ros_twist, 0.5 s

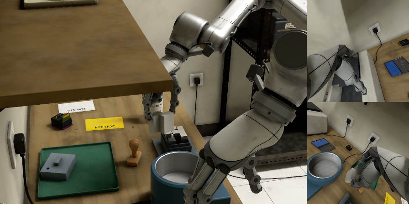R 517 -481 205, 4 15 -99, 100 2 4, 36, tips 12 13 134, 16 84 135, 7 47 76, -11 44 68. L 672 -27 318, 0 0 -100, -100 0 0, 104, tips 9 10 133, 25 -112 135, 6 -113 135, -11 -113 131. Base. Camera 1039 397 773, -44 -77 -47, -87 49 0

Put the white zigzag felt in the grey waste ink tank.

right_twist: {linear: {x: -0.135, y: -0.088, z: -0.068}, angular: {x: 0.12, y: -0.03, z: -0.73}}
right_gripper: {position: 0.033}
right_thumb: {thumb_x: -0.002, thumb_y: 0.002, thumb_z: 0.000}
right_index: {index_x: 0.000, index_y: -0.002, index_z: 0.000}
right_middle: {middle_x: 0.000, middle_y: 0.000, middle_z: 0.000}
right_ring: {ring_x: 0.000, ring_y: 0.000, ring_z: 0.000}
left_twist: {linear: {x: 0.000, y: 0.000, z: 0.000}, angular: {x: 0.00, y: 0.00, z: 0.00}}
left_gripper: {position: 0.104}
left_thumb: {thumb_x: 0.000, thumb_y: 0.000, thumb_z: 0.000}
left_index: {index_x: 0.000, index_y: 0.000, index_z: 0.000}
left_middle: {middle_x: 0.000, middle_y: 0.000, middle_z: 0.000}
left_ring: {ring_x: 0.000, ring_y: 0.000, ring_z: 0.000}
cmd_vel: {linear: {x: 0.000, y: 0.000}, angular: {z: 0.000}}
